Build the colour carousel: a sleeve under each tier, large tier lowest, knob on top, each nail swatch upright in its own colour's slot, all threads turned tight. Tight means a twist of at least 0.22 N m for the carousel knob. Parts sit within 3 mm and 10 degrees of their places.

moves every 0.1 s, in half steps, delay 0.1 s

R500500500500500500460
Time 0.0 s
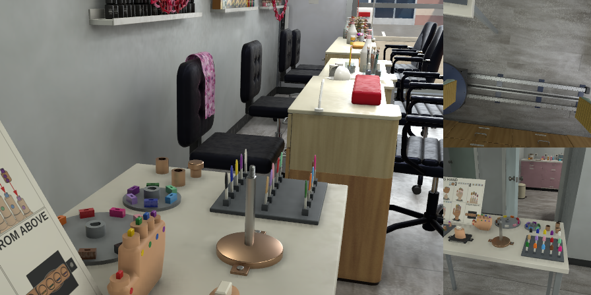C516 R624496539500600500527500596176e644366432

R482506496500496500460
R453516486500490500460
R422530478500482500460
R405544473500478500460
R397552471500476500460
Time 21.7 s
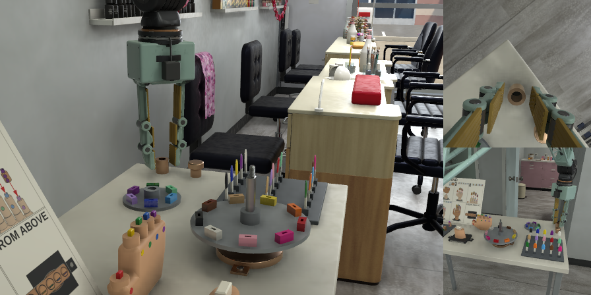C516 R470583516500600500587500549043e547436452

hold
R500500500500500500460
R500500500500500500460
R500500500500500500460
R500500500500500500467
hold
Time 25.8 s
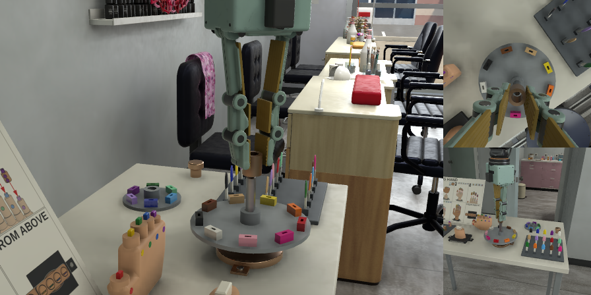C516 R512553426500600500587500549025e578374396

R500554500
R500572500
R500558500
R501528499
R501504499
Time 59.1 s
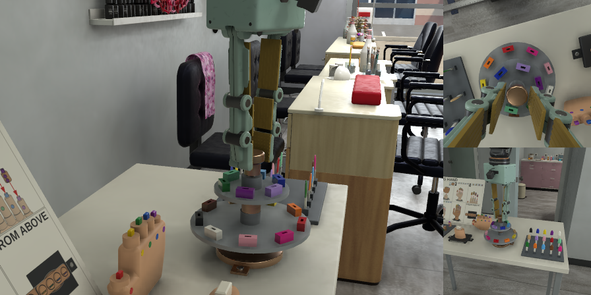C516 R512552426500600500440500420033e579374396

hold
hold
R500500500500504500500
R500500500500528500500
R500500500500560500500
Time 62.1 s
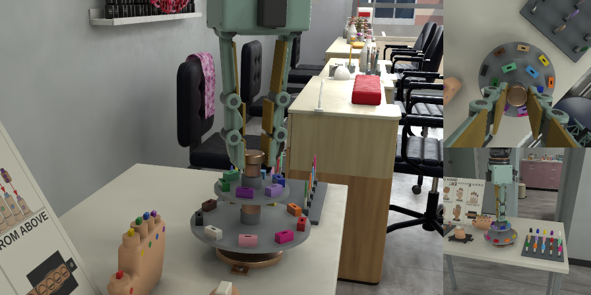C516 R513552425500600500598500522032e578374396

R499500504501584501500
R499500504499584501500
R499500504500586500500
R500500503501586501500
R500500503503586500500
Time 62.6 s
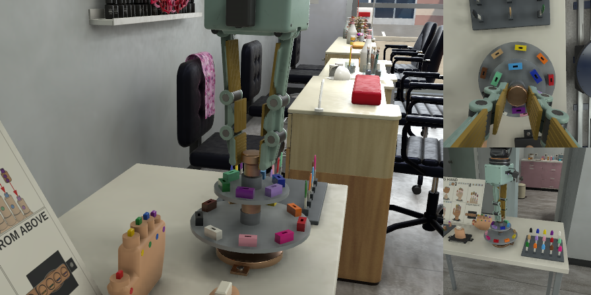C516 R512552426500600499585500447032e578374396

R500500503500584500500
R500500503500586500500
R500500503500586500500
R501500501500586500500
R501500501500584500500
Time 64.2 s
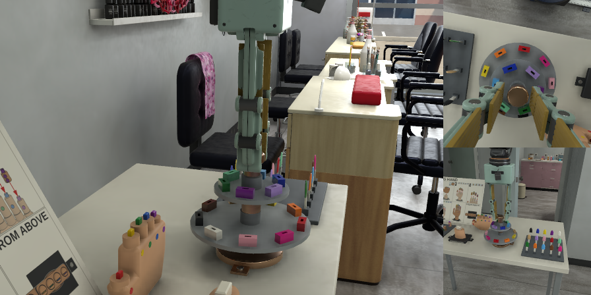C516 R513552426500600500479500402044e578374396

R500500500500424500500
R499500499500414500500
R500500500500414500500
R500500500500414500500
R500500500500414500500
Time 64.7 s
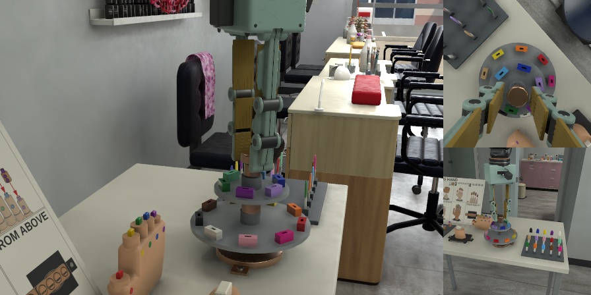C516 R512552426500600500547500412044e578374396

R500500500500414500500
R500500500500416500500
R500500500500416500500
R500500500500414500500
R500500500500414500500
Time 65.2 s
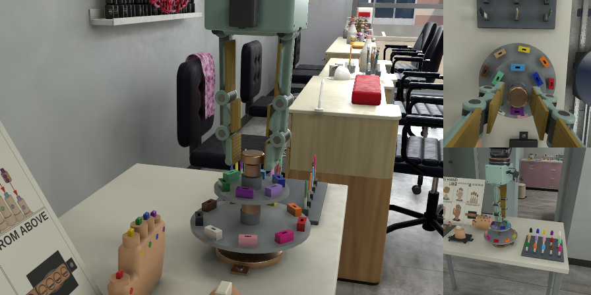C516 R512552426500600500595500469044e578374396

R500500500500416500500
R500500500500416500500
R500500500500414500500
R500500500500414500500
R500500500500416500500
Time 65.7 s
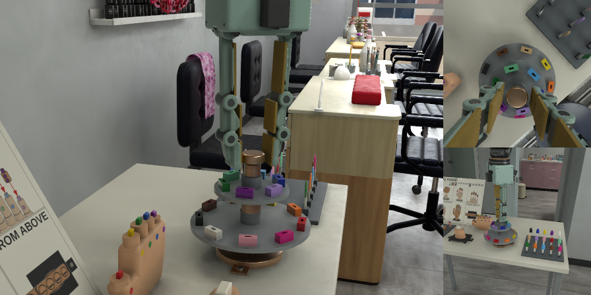C516 R512552426500600500589500545044e578374396

R500500500500416500500
R500500500500414500500
R500500500500414500500
R500500500500414500500
R500500500500416500500
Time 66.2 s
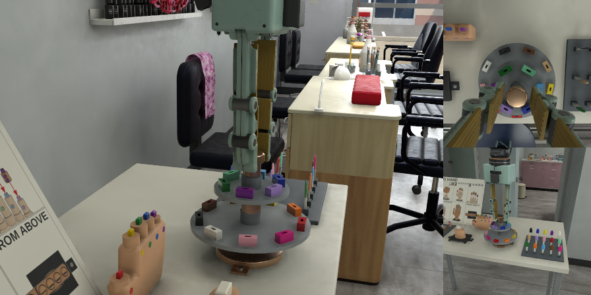C516 R512552426500600500532500595044e578374396

R500500500500416500500
R500500500500416500500
R500500500500414500500
R500500500500414500500
R500500500500414500500
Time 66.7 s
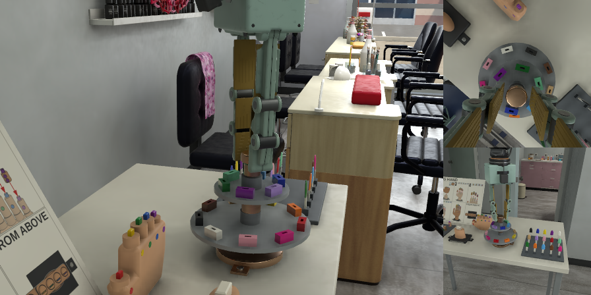C516 R512552426500600500457500590044e578374396

R500500500500416500500
R500500500500416500500
R500500500501414501500
R500500500501414501500
R501500499500416500500
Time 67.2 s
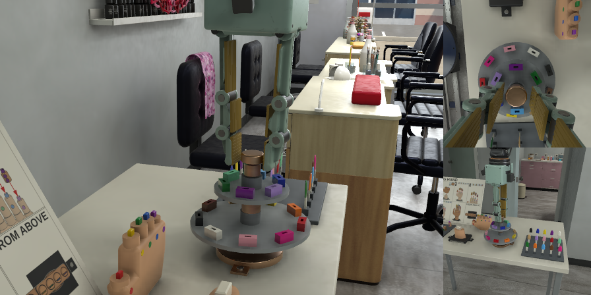C516 R512552426500600500406500534044e578374396

R500500500500416500500
R500500500500414500500
R500500500500414500500
R500500500500416500500
R500500500500416500500
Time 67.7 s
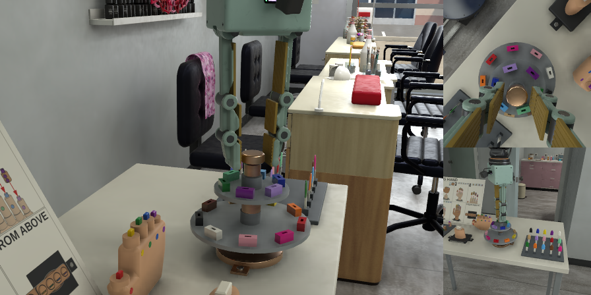C516 R512552426500600500409500459044e578374396

R500500500500416500460
R500500500500438500460
R500500500500472500460
hold
R500500500500500500490
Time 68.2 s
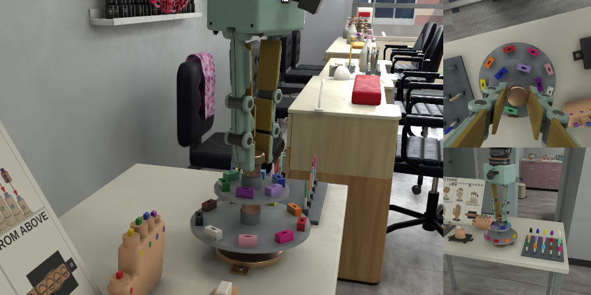C516 R513552426500600500440500420033e578374396

R500500500500502500490
R500500500500502500490
R500500500500526500490
R500500500500558500500
R500500500500580500500
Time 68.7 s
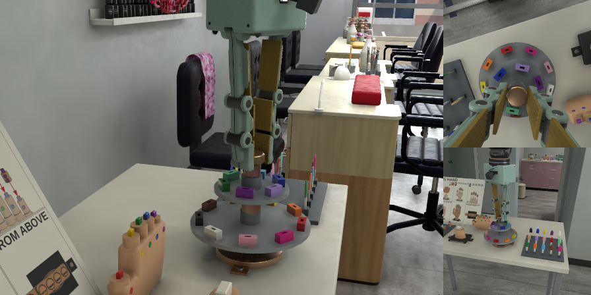C516 R513552426500600500431500428032e578374396

R500500500500584500500
R500500500500586500500
R500500500500586500500
R500500500500586500500
R500500500500584500500
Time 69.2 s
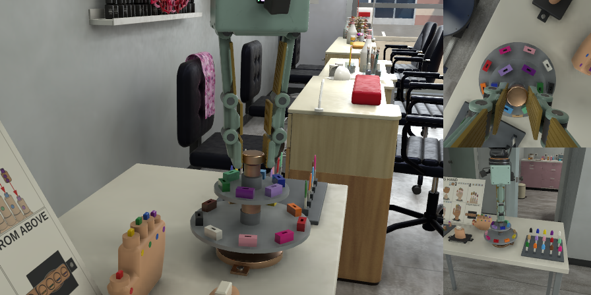C516 R513552426500600500400500496032e578374396

R500500500500584500500
R499500501500586500500
R497500500499586501500
R497500500499586501500
R497500500500586500500
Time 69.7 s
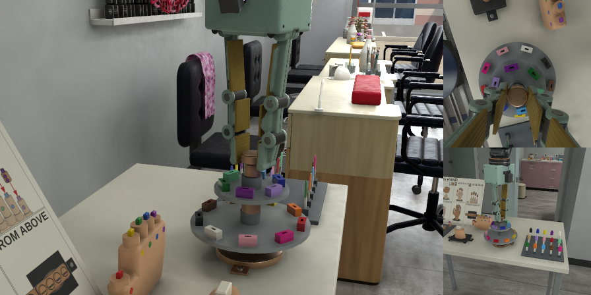C516 R513552426500600500426500567032e578374396

R497500500500586500500
R497500500500584500500
R499500501500584503500
R497500500499586501500
R499500501500586500500
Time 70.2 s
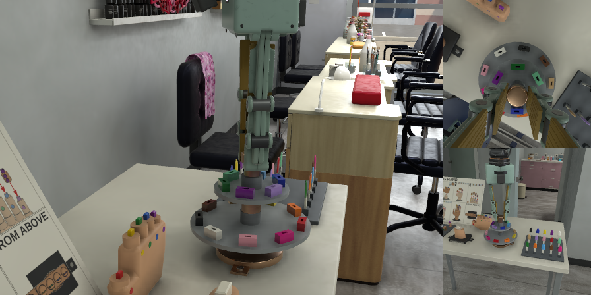C516 R513552426500600500494500600032e578374396

R497500500500586500500
R499500501500586500500
R499500501500584503500
R499500501501584501500
R499500501501586501500
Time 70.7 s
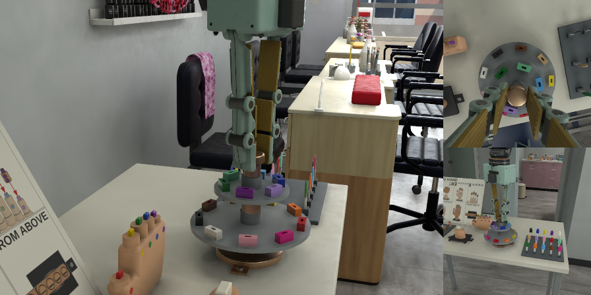C516 R513552426500600500565500576032e578374396

R497500503500586500500
R497500503500586500500
R499500501499586501500
R499500501500586500500
R499500501500584500500
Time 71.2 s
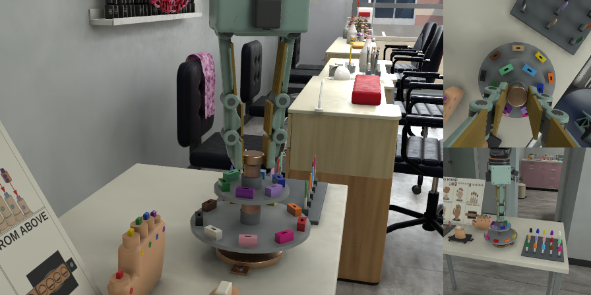C516 R513552426500600500600500508032e578374396

R499500501501584501500
R500500503500586500500
R500500503500586500500
R500500503499586501500
R499500501500586500500
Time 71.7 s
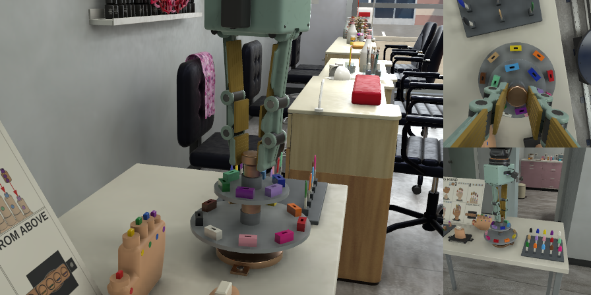C516 R513552426500600500577500436032e578374396

R500500503500586500500
R500500503500584500500
R500500503500584500500
R500500500500586500500
R500500500500582500500
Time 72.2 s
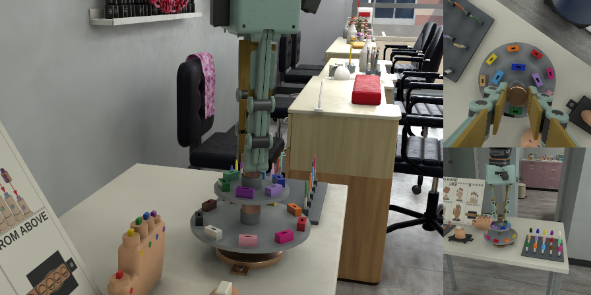C516 R512552426500600500511500401032e578374396

R500500500500554500500
R501500501500522500500
hold
hold
R500500500500500500512
hold
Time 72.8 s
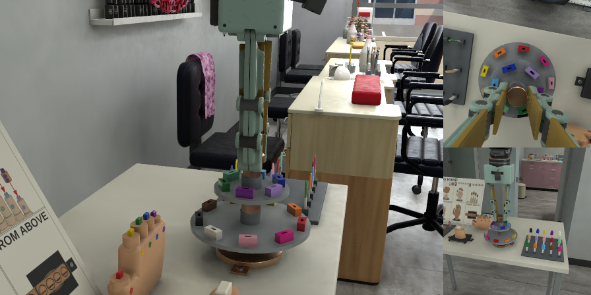C516 R513552426500600500478500402032e578374396

hold
hold
hold
hold
R500500500500496500500
R500500500500468500500
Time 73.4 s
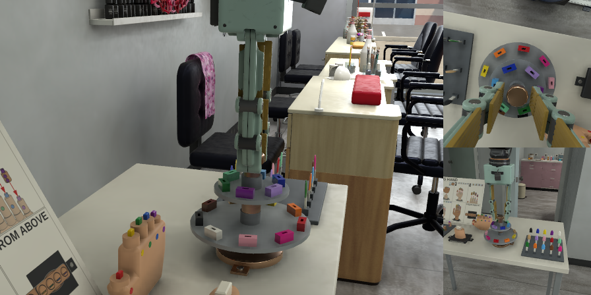C516 R513552426500600500478500402044e578374396

R500500500500436500500
R500500500500418500500
R500500500501414499500
R500500500501414499500
R500500500500414500500
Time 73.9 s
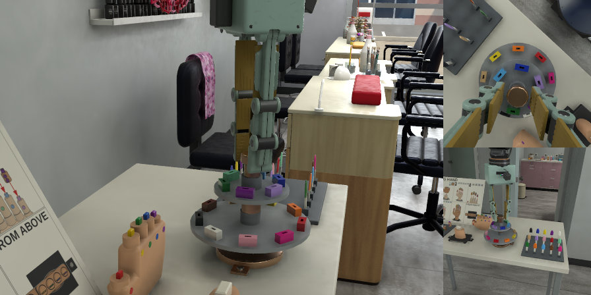C516 R513552426500600500538500408044e578374396

R500500500500416500500
R500500500500416500500
R500500500500414500500
R501500501500414500500
R500500500500416500500
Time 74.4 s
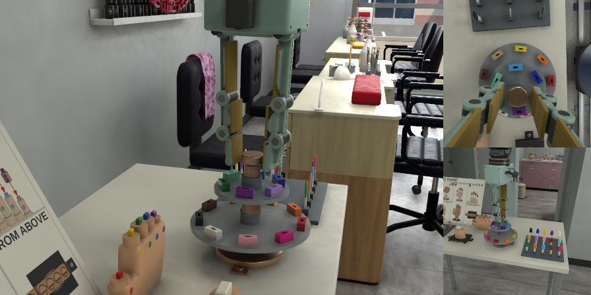C516 R513552426500600500592500461044e578374396

R500500500500416500500
R500500500500416500500
R500500500500416500500
R500500500500414500500
R500500500500416500460
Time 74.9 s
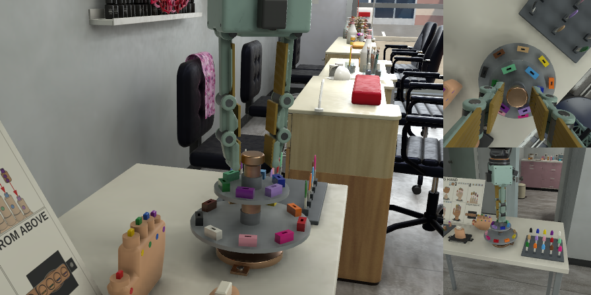C516 R513552426500600500593500536044e578374396

R500500500500440500460
R500500500500472500460
R500500500500494500460
hold
hold
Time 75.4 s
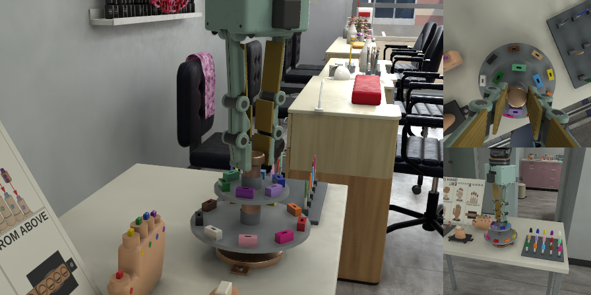C516 R513552426500600500575500566032e578374396

R500500500500502500500
R500500500500526500500
R500500500500558500500
R500500500500580500500
R500500500500584500500
R500500500500584500500
